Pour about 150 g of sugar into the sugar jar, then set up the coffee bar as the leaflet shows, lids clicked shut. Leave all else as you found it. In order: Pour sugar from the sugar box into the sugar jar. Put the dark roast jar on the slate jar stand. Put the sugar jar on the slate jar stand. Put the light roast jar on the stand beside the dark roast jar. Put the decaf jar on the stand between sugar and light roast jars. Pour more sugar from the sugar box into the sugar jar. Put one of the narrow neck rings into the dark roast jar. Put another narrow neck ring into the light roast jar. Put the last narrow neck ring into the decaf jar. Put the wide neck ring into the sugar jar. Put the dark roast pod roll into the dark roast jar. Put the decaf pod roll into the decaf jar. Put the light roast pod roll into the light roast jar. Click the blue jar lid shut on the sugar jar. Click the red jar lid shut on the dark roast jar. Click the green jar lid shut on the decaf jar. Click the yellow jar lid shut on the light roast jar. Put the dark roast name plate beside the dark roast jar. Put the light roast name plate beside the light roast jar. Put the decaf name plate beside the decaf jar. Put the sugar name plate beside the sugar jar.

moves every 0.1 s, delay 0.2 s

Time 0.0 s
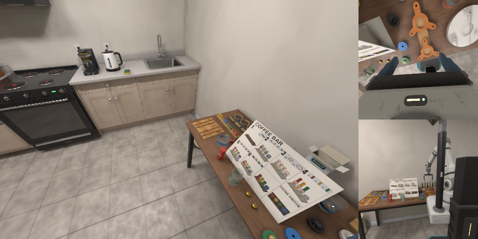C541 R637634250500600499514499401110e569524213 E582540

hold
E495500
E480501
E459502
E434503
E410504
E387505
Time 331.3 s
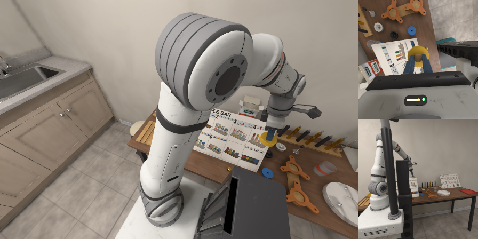C547 R594609329522597487446500416020e509519292 E434547

R468502547501487501500
R468503548501487500500
R468503548501487500500
R468503548501487500500
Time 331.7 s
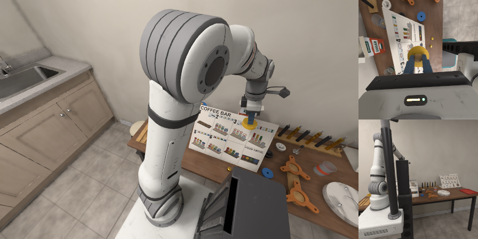C547 R582607347523597489460500408020e504519295 E434547

R468503548501487500500
R468503548500487501500
R468504548500487501500
R468504548501487500500
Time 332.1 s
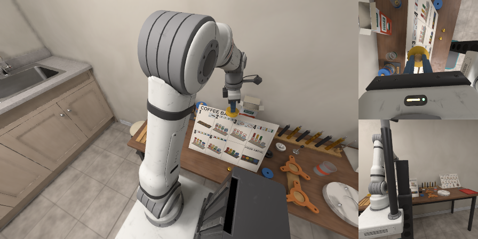C547 R567608370526597495481500402020e502520301 E434547

R467503548501487500500
R467503548500487500500
R468504548500487500500
R468504548501487501500
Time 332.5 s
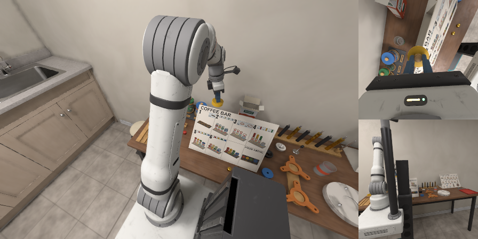C547 R555609388526597499498500400020e501522310 E434547

R468503547501487501500
R468503547501487500500
R468503548501487500500
R468503548500487500500
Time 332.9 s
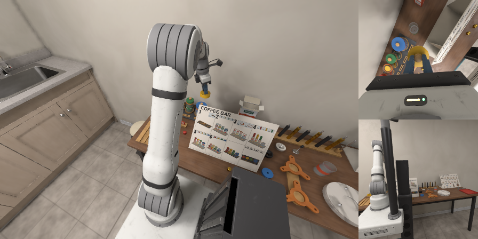C547 R541610408525597504517500401020e499527322 E434547

R468503548500487500500
R468503547501487500500
R468505547501487500500
R469509546501488500500
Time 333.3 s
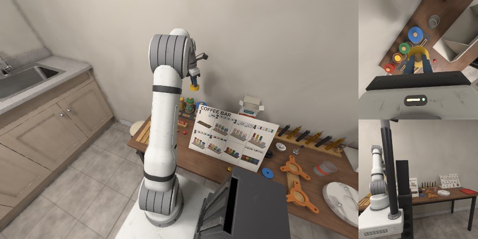C547 R525612431524597509538499408020e496534335 E434547

R471520543500489500500
R475530537500490500500
R482542526501492500500
R489550516501495500500
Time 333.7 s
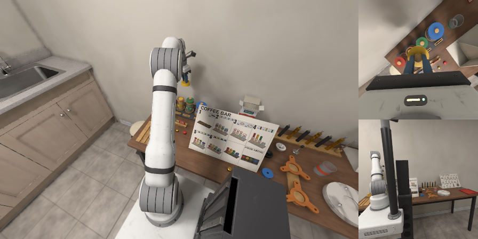C547 R512618450522597513554499416020e492546350 E434547

R495550507
R499545502
R500534499
R500522499
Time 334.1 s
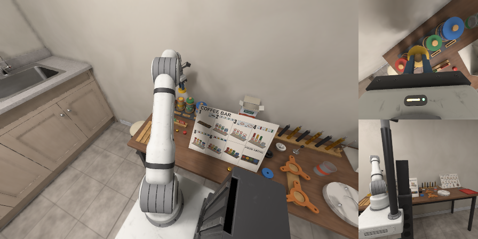C547 R508636457521597515559499419020e490556359 E434547

R500511499
hold
hold
hold
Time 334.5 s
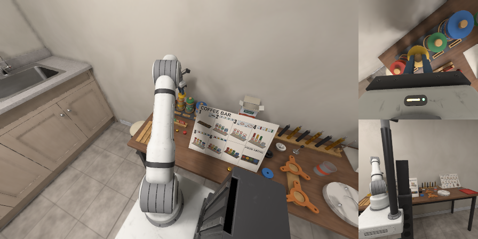C547 R508647457521597515559500419020e491559361 E434547

R499502500
R498504501
R497504501
R497504501
R497504500
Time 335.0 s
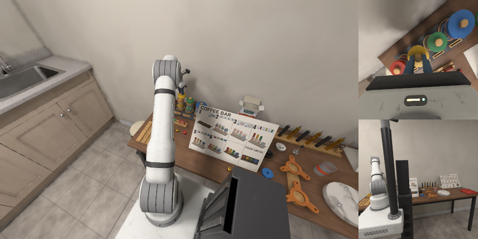C547 R507648457521597515559500419020e490559361 E434547

R497504501
R497503501
R498503500
R499503499
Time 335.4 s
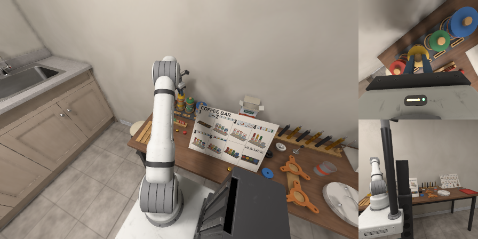C547 R506649457521597515559500419020e490560362 E434547

R500503500
R500503500
R501503500
R501505499
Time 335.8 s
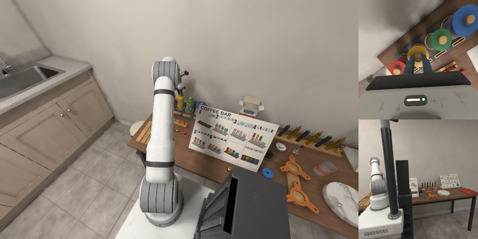C547 R505651457521597515559500419020e489561362 E434547

R500507500
R500509500
R500510500
R500510499
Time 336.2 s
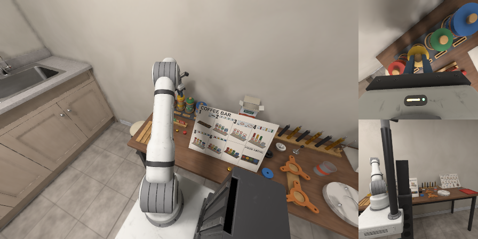C547 R506653457521597515559500419020e490562363 E434547

R500510499
R500511500
R501510500
hold
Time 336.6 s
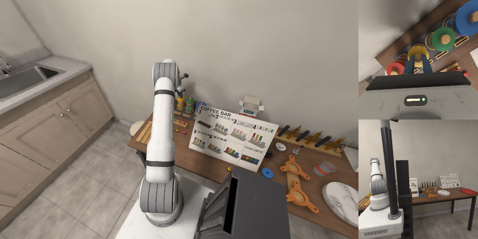C547 R505655458521596516559500419020e489562364 E434547

hold
R501506500
R501501500
R501497500
R501494499
R500493499
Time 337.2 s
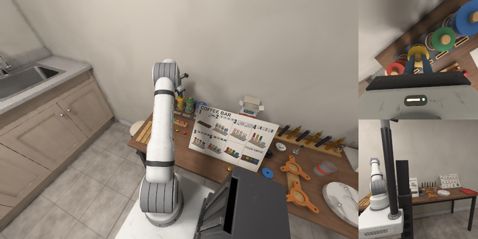C547 R505655457521596516559500419020e490562363 E434547

hold
hold
R500499500
hold
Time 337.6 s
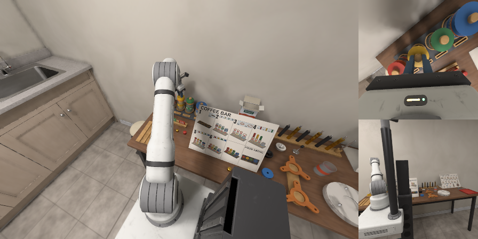C547 R506654457521597516559500419020e490561363 E434547

R500502500
R500505499500500500512
R500504499
hold
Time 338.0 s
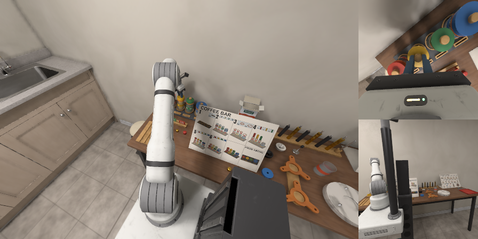C547 R506654457521597515559500419020e490562363 E434547

hold
hold
hold
R500489498
R499478494
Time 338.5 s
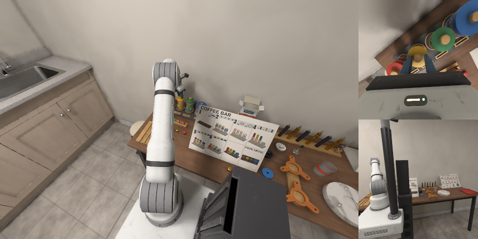C547 R506655457521597515559500419032e490562363 E434547

R498472480
R497476465499499500500
R498488456499495501500
R499504453499490501527
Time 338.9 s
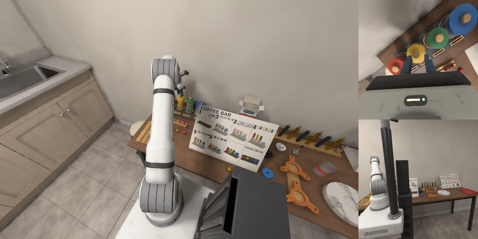C547 R505648453521597515559500419032e489556359 E434547

R502519456498487501500
R503529459498485501500
R503533461498484502500
R503533462498484502500
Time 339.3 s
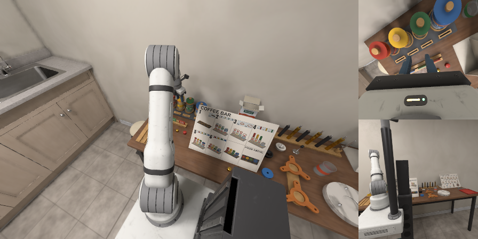C547 R505648434518597517569500428040e490542347 E434547

R503529466498485501500
R503526471498487501500
R502519478499490501500
R501513485499494501500
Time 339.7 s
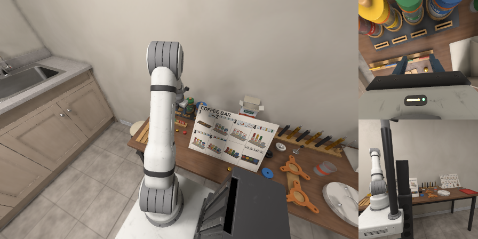C547 R506662419512598518584500446059e493540343 E434547

R501507492499497500500
hold
R500500500
hold
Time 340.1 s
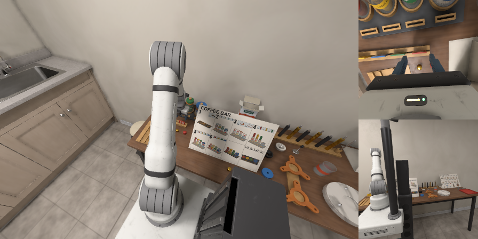C547 R507669412509598517589500455059e494540343 E434547

hold
hold
R502510501
R504521502
R504526503
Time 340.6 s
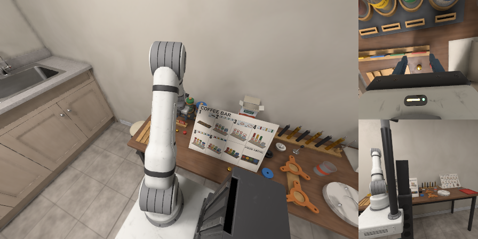C547 R507669412509598517589500455059e494540343 E434547

R502524502
R501520501
R500516500
R500509500
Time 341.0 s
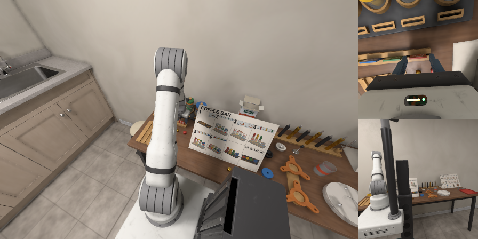C547 R508678413509598517589500455059e496546349 E434547

R500503500
hold
R500500500500500500460
R500500500500500500460
R500500500500500500460
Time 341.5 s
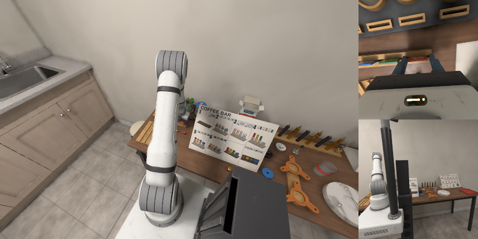C547 R508683413509598517589500455059e496548352 E434547

R500500500500500500460
R500500500500500500490
R500500500500500500490
R500500500500500500490
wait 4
R500488500
R499475501
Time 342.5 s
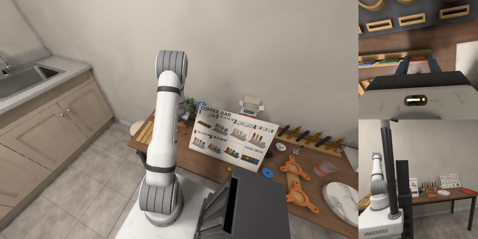C547 R508683413509598517589500455049e496549352 E434547

R495465506500499500500
R490464514
R481477526500499500500
R473493536500499500500
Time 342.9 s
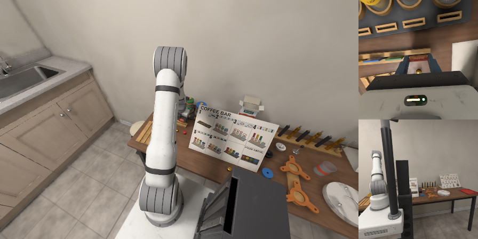C547 R508676413509598517589500455049e495544347 E434547

R469504542500498500500
R468505542
R469505541
R470506541500498501500
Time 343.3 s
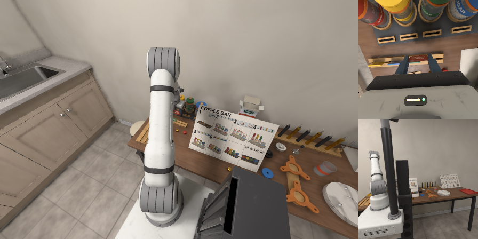C547 R497669427509598517590499457049e489547351 E434547

R473509536
R478511529501499500500
R487514518501499500500
R494515508
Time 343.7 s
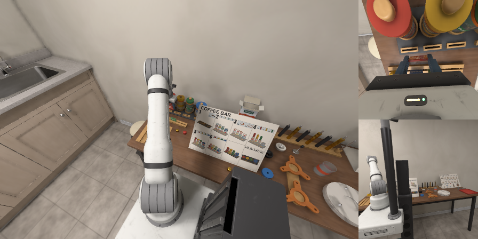C547 R484671444508598516591500459049e483559361 E434547

R499509502
hold
hold
hold
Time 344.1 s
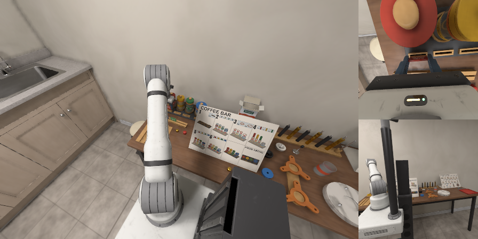C547 R480677450508598517592500460049e481565365 E434547

R500502500
R499503500500501499500
R499503501
R500503500
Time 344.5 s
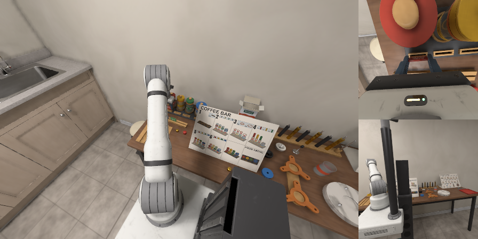C547 R480677450508598517592500460049e481565365 E434547

R500503500
R500503500
R500503500
R500503500
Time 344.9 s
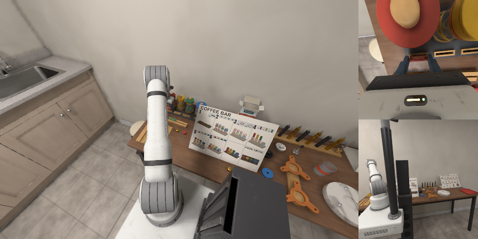C547 R480679450509598517591499459049e480566365 E434547

R500506500
R500508500
hold
R500501500
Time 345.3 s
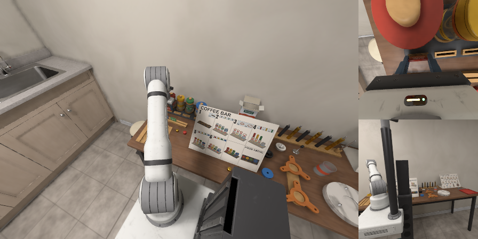C547 R480681450509598517591499459049e480567366 E434547

hold
hold
R500500500500500500511
hold
hold
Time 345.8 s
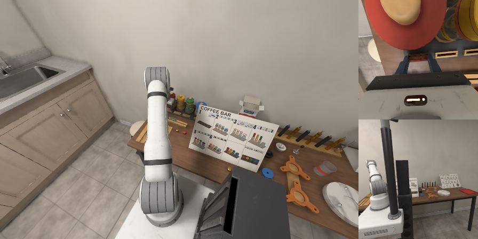C547 R480682450509598517591499459049e480568366 E434547

hold
hold
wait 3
R500488500
R499474499
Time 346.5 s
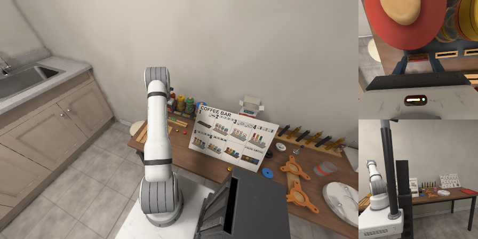C547 R480682450509598517591499459060e480568366 E434547

R494463496501500500500
R486462491502500499500
R473477484505501498500
R462494478507501497500
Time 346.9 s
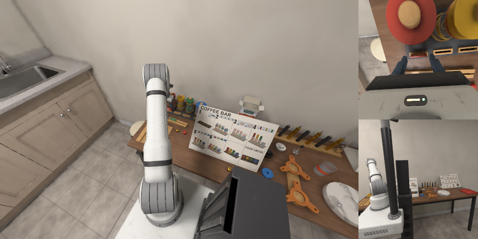C547 R479672449509598518591500459060e480562363 E434547

R460504477506501497500
R465505480505501498500
R475505484504501499500
R482503489503501499500
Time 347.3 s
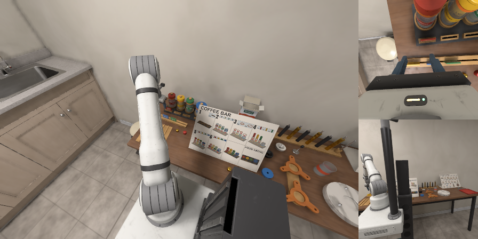C547 R465667441513596526591499458060e472553355 E434547

R490502494
hold
R501500500500500500500
hold
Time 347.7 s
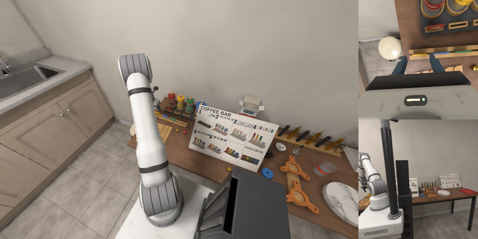C547 R457669436515594531590500457060e466551352 E434547

hold
R502510501500501500500
R504521502
R504525503500501500500
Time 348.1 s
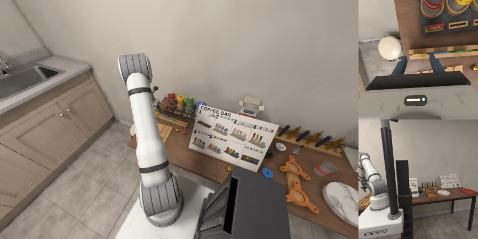C547 R457669436515594531590500456060e466551352 E434547

R503523502
R502520500
R501517499
R500509500
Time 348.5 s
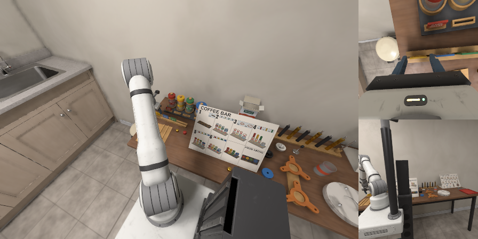C547 R459678437516594530589500455060e466557357 E434547

R500503500
hold
R500500499500501500460
R500500500500501500460
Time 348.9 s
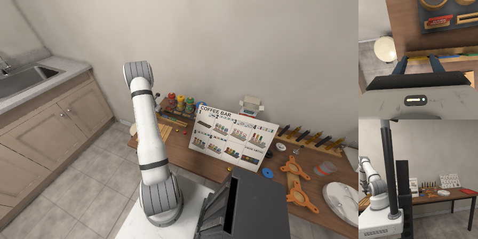C547 R459683437516594531589500455060e465560359 E434547

R500500500500500500460
R500499500500499500460
R500500500500500500490
R500500500500500500490
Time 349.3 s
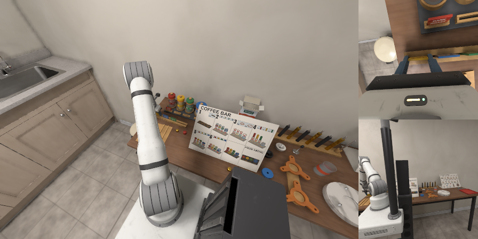C547 R459683437516594530589500455049e465560359 E434547

R500500500500500500490
hold
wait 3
R502487500
R505473501
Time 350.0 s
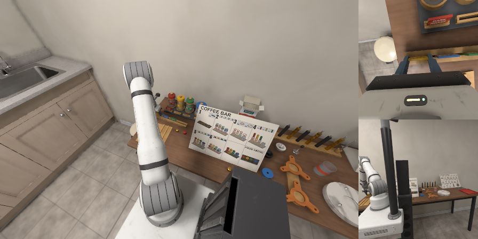C547 R459683437516594531589500455049e465560359 E434547

R517464502500499500500
R531464504
R544475506500498500500
R552488506500498500500
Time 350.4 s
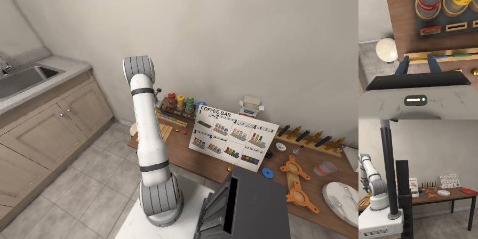C547 R464672438515594531590500456049e468554355 E434547

R555497507500498500500
R554501507500498500500
R546511505500498500500
R535521504
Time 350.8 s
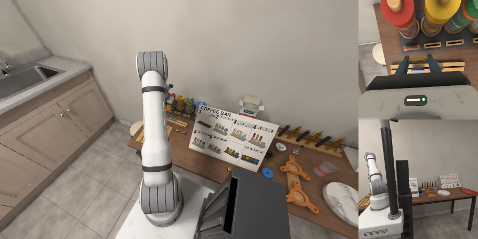C547 R486667440514594531591500459049e480549353 E434547

R520523503501499499500
R508519501
R502511499
hold
